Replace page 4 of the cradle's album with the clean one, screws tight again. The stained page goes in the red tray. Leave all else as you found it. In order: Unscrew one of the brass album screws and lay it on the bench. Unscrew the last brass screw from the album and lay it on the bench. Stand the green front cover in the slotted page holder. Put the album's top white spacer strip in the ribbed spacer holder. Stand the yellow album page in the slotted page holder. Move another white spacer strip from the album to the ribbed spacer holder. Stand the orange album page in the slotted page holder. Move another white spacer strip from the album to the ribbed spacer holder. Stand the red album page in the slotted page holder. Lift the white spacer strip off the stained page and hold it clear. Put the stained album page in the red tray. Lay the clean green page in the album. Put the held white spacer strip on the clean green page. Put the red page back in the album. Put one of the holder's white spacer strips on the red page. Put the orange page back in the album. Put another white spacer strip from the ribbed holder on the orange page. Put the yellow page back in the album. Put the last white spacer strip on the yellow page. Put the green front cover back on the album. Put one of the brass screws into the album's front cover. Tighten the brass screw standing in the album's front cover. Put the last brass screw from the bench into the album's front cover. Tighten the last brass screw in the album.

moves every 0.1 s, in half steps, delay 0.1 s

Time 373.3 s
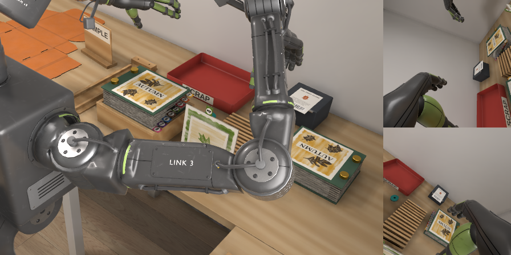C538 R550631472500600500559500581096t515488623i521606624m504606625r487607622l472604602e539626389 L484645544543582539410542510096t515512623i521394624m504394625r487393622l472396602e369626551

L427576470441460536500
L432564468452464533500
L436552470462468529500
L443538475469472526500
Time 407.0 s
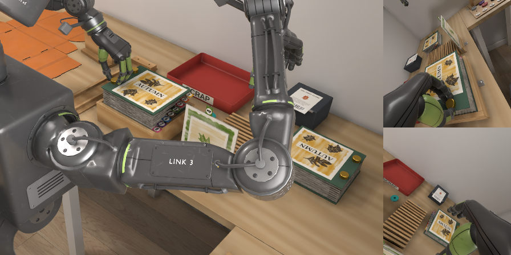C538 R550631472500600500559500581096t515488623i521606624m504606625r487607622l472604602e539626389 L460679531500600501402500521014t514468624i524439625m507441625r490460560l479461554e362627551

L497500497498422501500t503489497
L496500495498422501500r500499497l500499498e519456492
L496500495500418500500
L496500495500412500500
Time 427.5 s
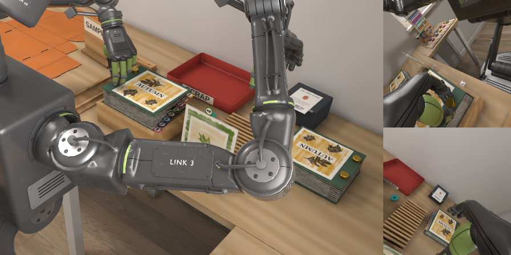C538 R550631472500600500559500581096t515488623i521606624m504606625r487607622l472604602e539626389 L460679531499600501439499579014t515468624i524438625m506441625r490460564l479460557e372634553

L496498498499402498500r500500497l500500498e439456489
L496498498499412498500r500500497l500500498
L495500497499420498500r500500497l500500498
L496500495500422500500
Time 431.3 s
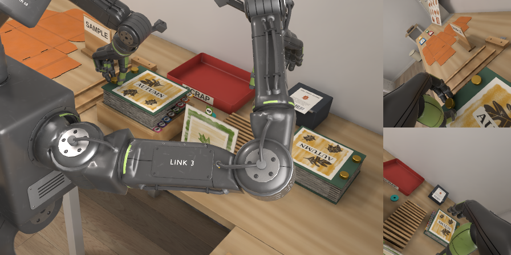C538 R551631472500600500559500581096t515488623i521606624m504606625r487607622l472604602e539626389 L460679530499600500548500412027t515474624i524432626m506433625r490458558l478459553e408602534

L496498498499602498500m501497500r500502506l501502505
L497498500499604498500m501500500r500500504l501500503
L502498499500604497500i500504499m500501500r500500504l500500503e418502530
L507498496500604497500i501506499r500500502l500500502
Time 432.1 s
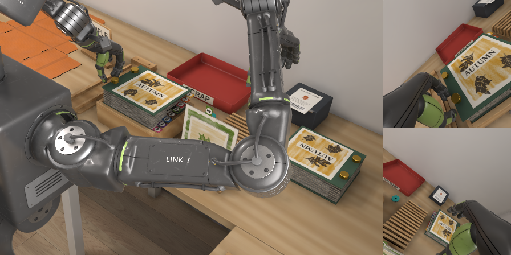C538 R549630473500600500559500581096t515488623i521606624m504606625r487607622l472604602e539626389 L456679535498600502423499437019t516468623i517432625m506435624r490459564l479461557e371606544

L524500470495590497500t499507501i507501500m501497501r500500502l500500502e454522507
L522502464495584497500i507497502m501495502r500500502l500501503e470522507
L505498493499576498500t500509502r500500502l500500502e469540513
L495500507499572498500i500499501r500500502l500500501e475568523
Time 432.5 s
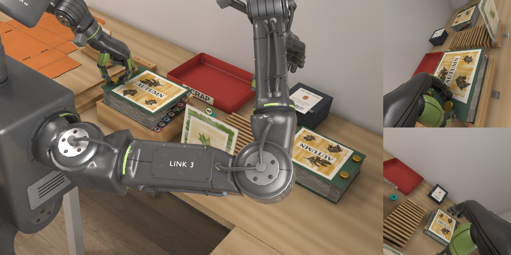C538 R551631470500600501559500581096t515488623i521606624m504606625r487607622l472604602e539626388 L461679529499600501400499499028t515475624i525432626m506432625r490459565l479461559e364611546

L495500510499572498500t500501501i499500500e493590529
L496500508499578498500t500499500e510600528
L500500503500586500500e529592522
L499498498502594499500
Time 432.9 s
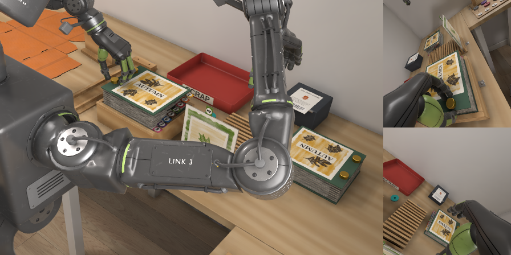C538 R550631472500600500559500581096t515488623i521606624m504606625r487607622l472604602e539626389 L460679531500600500412500547028t515475624i523432626m506432625r490460566l478461559e366630552

L497498497502602499500
L499498498502604499500
L499498498500602500500
L499496498500570500500
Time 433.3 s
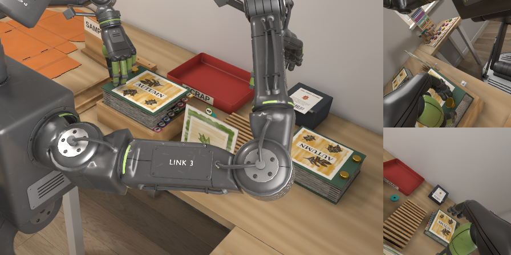C538 R550631472500600500559500581096t515488623i521606624m504606625r487607622l472604602e539626389 L460679531500600499467501594027t515474624i523432626m506432625r490460566l478461559e382638553

hold
L497498500503506500500e504492499
Le504490499
hold
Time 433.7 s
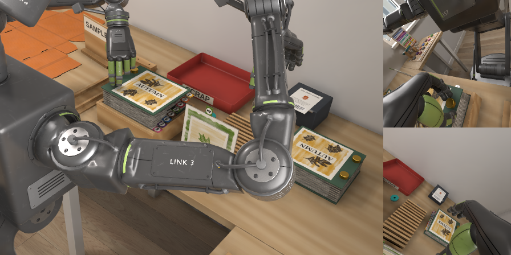C538 R550631472500600500559500581096t515488623i521606624m504606625r487607622l472604602e539626389 L460679531500600500480500598027t515474624i523432626m506432625r490460566l478461559e385637552

L497500500
Lt500497500i500504500m500503500
Lt500496500i500506500m500505500
L494500500500498500500t500496500
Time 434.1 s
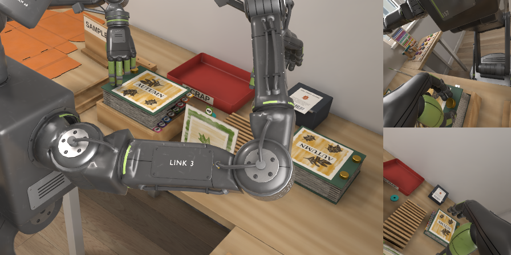C538 R550631472500600500559500581096t515488623i521606624m504606625r487607622l472604602e539626389 L460679531500600500480500598021t515471624i524436626m506436625r490460566l478461559e385637552

L494500500500496500500t500496500i500501500m500505500
L496498501500496500500t500496500m500505500
L498498501500496500500t500496500m499500500
L498498501500496500500t500496500m500499499
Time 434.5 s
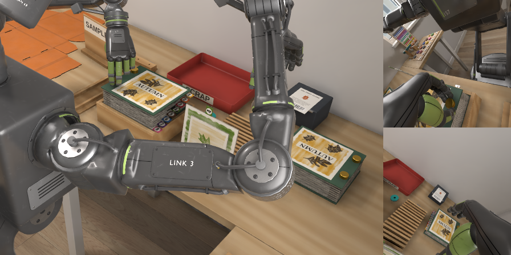C538 R550631472500600500559500581096t515488623i521606624m504606625r487607622l472604602e539626389 L460679531500600500477500597017t515468624i524436626m506438626r490460566l478461559e384637552

L497500500500484500500t500497499i500504499m500503499r500500499
L497500500502468499500t500494498i499507498m500507498r500500497l501500498
L497500500502440499500t500493497
L497498500500414500500t501492498r500500497l501499497e425484500
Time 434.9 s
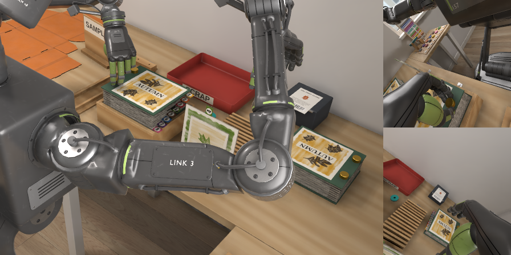C538 R550631472500600500559500581096t515488623i521606624m504606625r487607622l472604602e539626389 L460679531500600501454499589014t515467624i524437625m506439625r490460564l479461558e378637553

L496498501499402498500t502491497i499506498r500500497
L497498500499400498500t502489497i499507498m500505498r500500497l501500498e430460491
L497498500499408498500r500500497l500500498
L497498497499416498500r500500497l500500498
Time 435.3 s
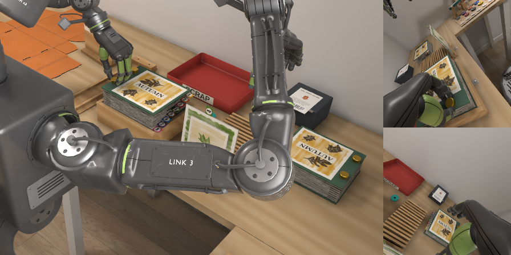C538 R550631472500600500559500581096t515488623i521606624m504606625r487607622l472604602e539626389 L460679531499600500405499530013t515467624i524437625m506440625r490460560l479460555e364629551

L497498497499420498500l500500498e483458489
L497498497500424500500r500499497l500499498
L497500497500424500500e516456491
L497500497500420500500
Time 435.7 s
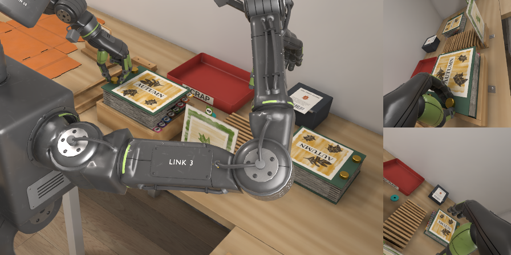C538 R550631472500600500559500581096t515488623i521606624m504606625r487607622l472604602e539626389 L459679531500600500403500475013t514467624i524438625m506440625r490459557l479459553e363621549

L497500497500412500500r500499498l500499498
L499500496498406501500e573466494
L499500496498402501500
L500500497500398500500t504489496r499499499
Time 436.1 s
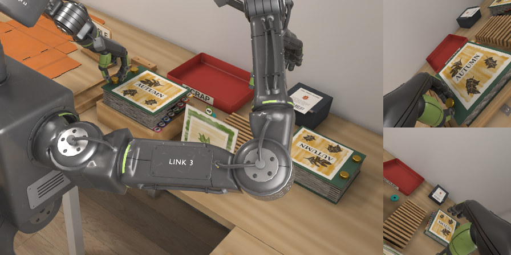C538 R550631472500600500559500581096t515488623i521606624m504606625r487607622l472604602e539626389 L459679530500600499442500419013t514467624i524438625m506440625r490458556l478458551e376614548

L500500497501394502500e611472477
L499500498500394503500
L499500498498394501500e596488469
L500500497498394501500e588470455
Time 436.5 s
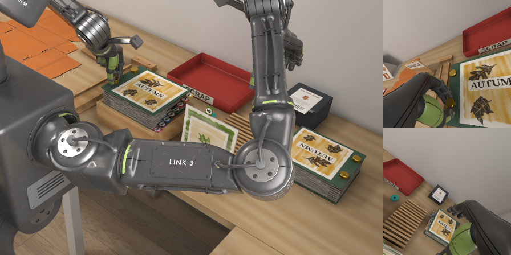C538 R550631472500600500559500581096t515488623i521606624m504606625r487607622l472604602e539626389 L460679530501600500515500401013t514467623i524438625m506440625r490458555l478458551e397609543

L499500498500396503500e578460447
L500498500498396501500
L500498500498394501500e555496467
L500500500498404501500e545496470
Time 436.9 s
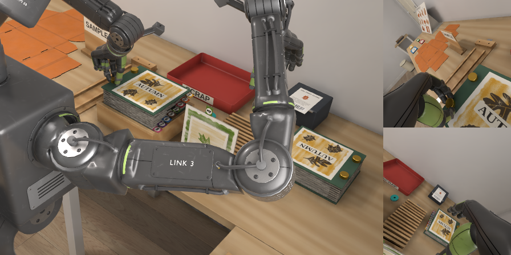C538 R551631472500600500559500581096t515488623i521606624m504606625r487607622l472604602e539626389 L460679530500600500573500432014t515468623i524438625m506441625r490458555l478458551e411605534

L500498497498442501500
hold
hold
Lt503492499i499505499m500502500r500499500
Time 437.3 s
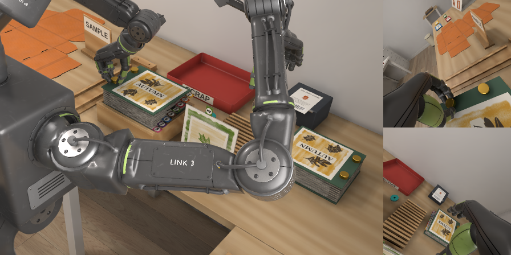C538 R550631472500600500559500581096t515488623i521606624m504606625r487607622l472604602e539626389 L460679530500600500588500452013t515467623i524438625m506440625r490458555l478458551e414605532

Lt502494499i499503499m500501500
L499500498500502500500t500498500i500501500m500501500r500500499
L497500500500506500500t499501500i500499500m500499500r500501500
L497500500500522500500t499504500i500497500m500497500
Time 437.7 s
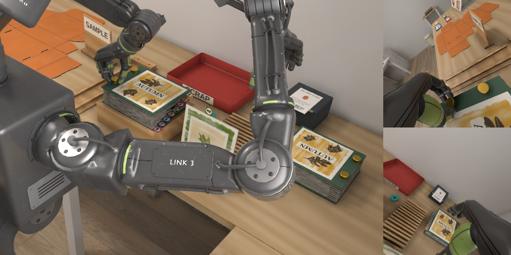C538 R550631472500600500559500581096t515488623i521606624m504606625r487607622l472604602e539626389 L460679530500600500586500449016t515469624i524436626m506439625r490458555l478458551e414604532

L497500500499540498500t500505499i500496499m500495499
L494498500499568498500
L494498500500592500500t500501500i500498500e460476508
L496498498502602499500t500501501m500497501r500501502l500501503
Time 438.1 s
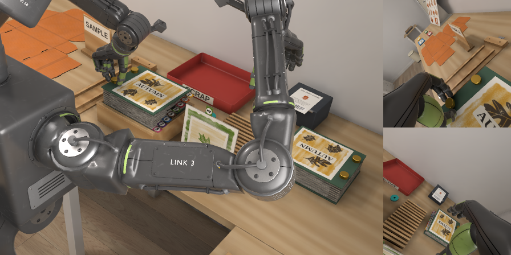C538 R551631472500600500559500581096t515488623i521606624m504606625r487607622l472604602e539626389 L460679530500600499555500416024t515472623i524433625m506435624r490458556l478458551e408601533

L496498498502604499500t500501501r500501506
L497498500500604500500
L497498503500604500500m500499500l500500502e415502529
L496498501500602500500r500500502
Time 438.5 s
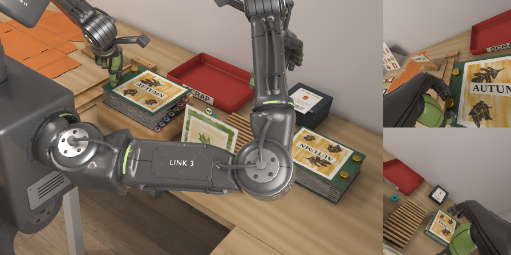C538 R550631472500600500559500581096t515488623i521606624m504606625r487607622l472604602e539626389 L460679530500600500481500402026t515473624i524432625m506433625r490459561l478459554e392600539

L496498498500604500500l500500502
L497498500500604500500r500500502e398534528
L497498503500602497500r500500502l501500502
L497498503500590497500t500501500r500500502e427528509
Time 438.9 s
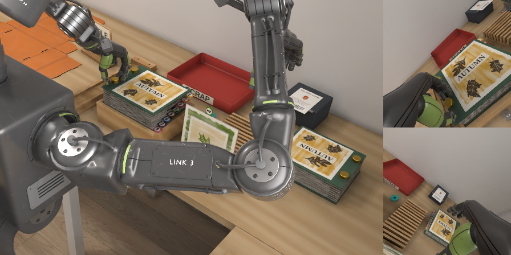C538 R550631472500600500559500581096t515488623i521606624m504606625r487607622l472604602e539626389 L460679530499600500419500442026t515473624i524432625m506432625r490459563l478459556e372607545

L498500504499580498500r500500502l500500502e449512501
L500496503500562500500
L500496503500532497500r500501501
Ll501501501
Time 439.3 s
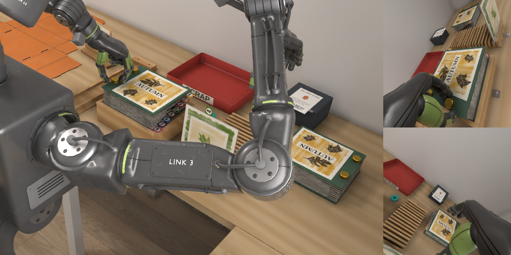C538 R550631472500600500559500581096t515488623i521606624m504606625r487607622l472604602e539626389 L460679531500600500401500483027t515474624i524432625m506432625r490460565l478460558e364609545

L497500500500502500500
Lr500500501
L499498498l500501501
Lt500495500i499505500m500505500
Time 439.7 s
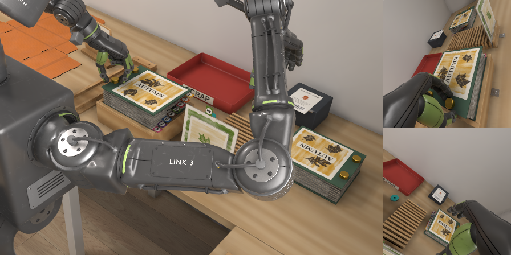C538 R550631472500600500559500581096t515488623i521606624m504606625r487607622l472604602e539626389 L460679531500600500401500483027t515474624i524432625m506432625r490460566l478461559e364610545

L497498500500498500500
L497498500500496500500i500505500m500505500
L497498500500496500500t500496500i500505500m500505500
Lt500496500i500505500m500505500
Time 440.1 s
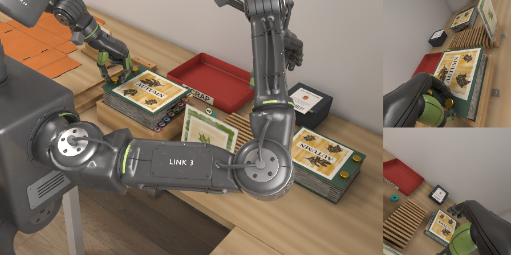C538 R550631472500600500559500581096t515488623i521606624m504606625r487607622l472604602e539626389 L460679531500600500402500481017t515470624i524438626m506438625r490460566l478461559e364609545

L496498498500496500500t500501500i500501500m500503500
L496500498500490500500t500495499i499502499m500502499r500500499
L496500498500476500500t501490497i499505498m500504497r500500497l501499498
L496500498500456500500t501486496i499507498m500506497e518496500
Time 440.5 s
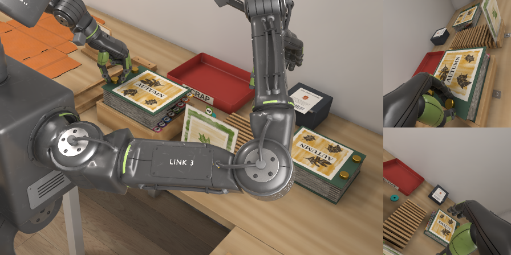C538 R550631472500600500559500581096t515488623i521606624m504606625r487607622l472604602e539626389 L460679531500600500404500473016t515469624i524439626m506439626r490460565l478461559e365609545

L496500498500430500500t502488496r500500497l501499497e541496502
L496500498498410501500r500500497
L496498498500400500500m499507497r500500497l501500498
L497498497500396500500r500500497l500500498e602466475
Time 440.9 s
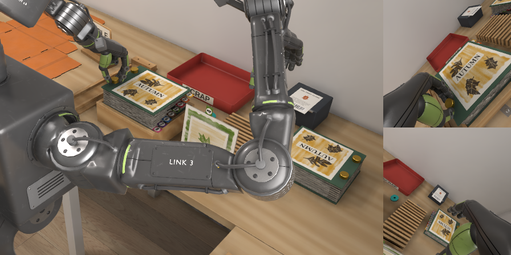C538 R550631472500600500559500581096t515488623i521606624m504606625r487607622l472604602e539626389 L460679530500600500444500417013t512467623i525439626m506439625r490460561l479460556e378606544

L499500498500394500500t505490498r500500497l500500498
L499498498500396500500e601480468
L499498498498396501500t507490497i498507497r500499497l500499498
L499500498498396501500
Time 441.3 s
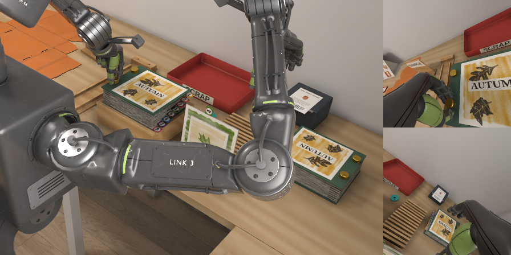C538 R550631472500600500559500581096t515488623i521606624m504606625r487607622l472604602e539626389 L460679530500600500517500401013t512467624i524439625m505440625r490460558l478459553e398601538

L499500498498396501500e573498465
L499500498500394500500t507489497m500504498r500499499l500499498
L500498500500394500500
L500500500497408500500e538520489
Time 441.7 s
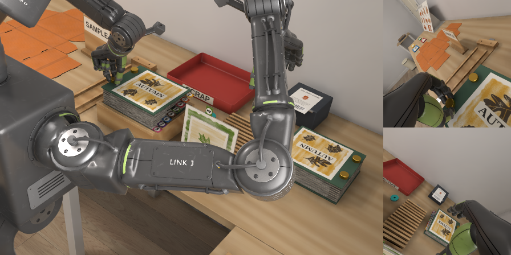C538 R550631472500600500559500581096t515488623i521606624m504606625r487607622l472604602e539626389 L460679530500600500575500434013t515467624i524439625m505440624r490459557l478458551e411603533

L499500498498448501500t504489497i498508498r499499499
L499500498500484500500
hold
hold
